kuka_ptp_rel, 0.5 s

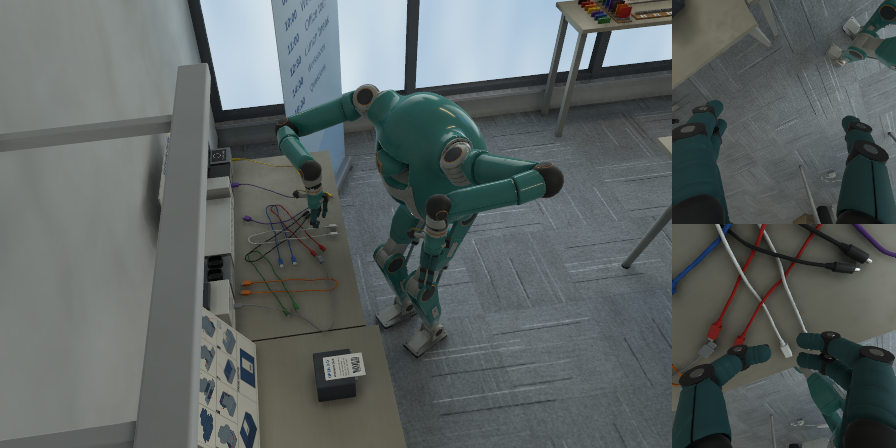R joints 75 51 -58 119 76 -95 -140, 388 -114 818, -6 2 -100, -76 -65 3, 25, tips 0 -22 129, 12 20 131, -12 20 130. L joints 83 122 -60 126 -68 82 -122, 331 422 995, 1 1 -100, -86 -51 -1, 126, tips 0 75 145, 12 -74 147, -12 -74 147. Torso joints 430. Base. Camera 1191 1276 2312, -39 -62 -69, -82 57 -5

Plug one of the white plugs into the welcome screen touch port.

R: PTP_REL {A1 0.01, A2 -3.41, A3 -4.62, A4 0.73, A5 -2.68, A6 1.20, A7 -13.65}
R: GRIP(25.0)
